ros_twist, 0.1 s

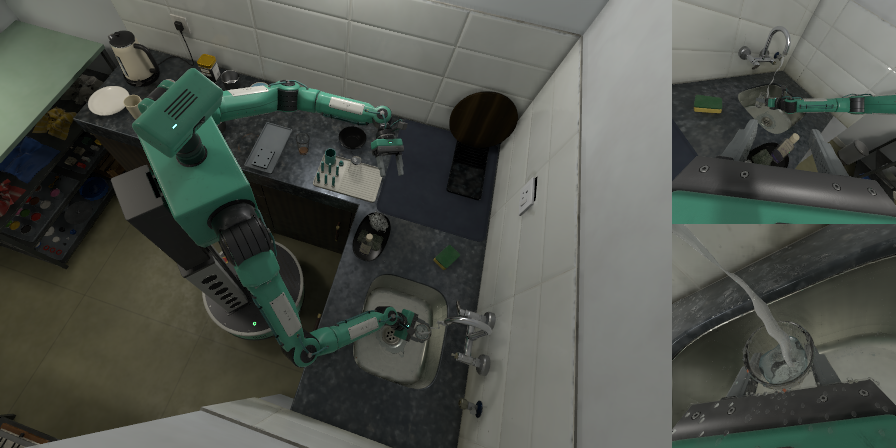R 527 -698 792, 59 -60 -54, -78 -59 -20, 59. L 645 -177 1173, -32 -88 -35, -93 22 30, 69. Base. Camera 79 -659 2223, 24 35 -91, 86 -51 4

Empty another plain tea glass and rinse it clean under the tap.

right_twist: {linear: {x: 0.000, y: 0.000, z: 0.000}, angular: {x: 0.00, y: 0.00, z: 0.00}}
right_gripper: {position: 0.049}
left_twist: {linear: {x: 0.000, y: 0.000, z: 0.000}, angular: {x: 0.00, y: 0.00, z: 0.00}}
left_gripper: {position: 0.069}
cmd_vel: {linear: {x: 0.000, y: 0.000}, angular: {z: 0.00}}
